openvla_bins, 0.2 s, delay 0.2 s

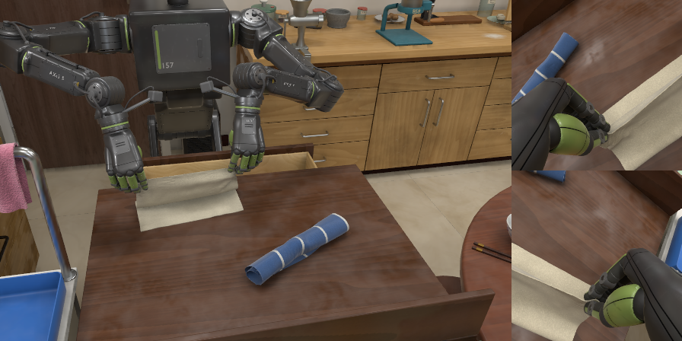R -264 34 1060, 6 69 72, 31 67 -67, 0, tips 15 38 125, 22 50 125, 4 48 126, -13 47 122, -28 49 109. L -54 -7 1128, -23 73 65, -17 -68 71, 0, tips 14 -40 125, 22 -47 125, 4 -49 126, -12 -47 122, -28 -49 109. Base. Camera 1496, 1 -84 -54

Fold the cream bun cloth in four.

125 116 132 125 129 127 0 128 128 128 128 128 128 128 128 128 128 128 128 128 128 128 125 117 132 126 128 128 0 128 128 128 128 128 128 128 128 128 128 128 128 128 128 128 128 128 128
